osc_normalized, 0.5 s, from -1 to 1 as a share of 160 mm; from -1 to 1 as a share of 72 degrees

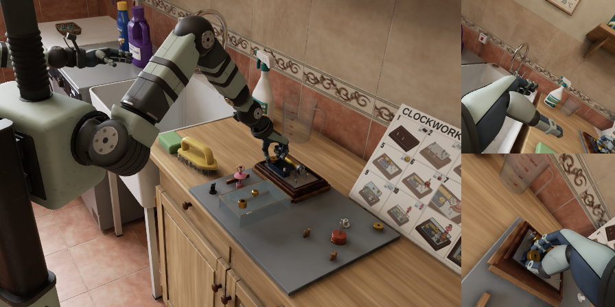R 551 -357 69, 0 1 -100, 81 -59 -1, 18, tips 12 24 104, 20 54 105, 5 55 105, -8 36 47. L 535 202 270, 19 -97 -15, -98 -19 1, 81, tips 13 10 103, 18 -89 104, 3 -89 105, -11 -90 102. Base. Camera -514 -808 761, 75 42 -51, 50 -86 3

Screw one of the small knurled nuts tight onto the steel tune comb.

[0.004, -0.003, 0.006, -0.005, 0.002, -0.765, 0.93, 0.000, 0.000, 0.000, 0.000, 0.000, 0.000, 0.000, 0.000, 0.000, 0.000, 0.000, 0.000, 0.000, 0.002, 0.000, 0.000, 0.000, 0.000, -1.00, 0.000, 0.000, 0.000, 0.000, 0.000, 0.000, 0.000, 0.000, 0.000, 0.000, 0.000, 0.000, 0.000, 0.000, 0.000]
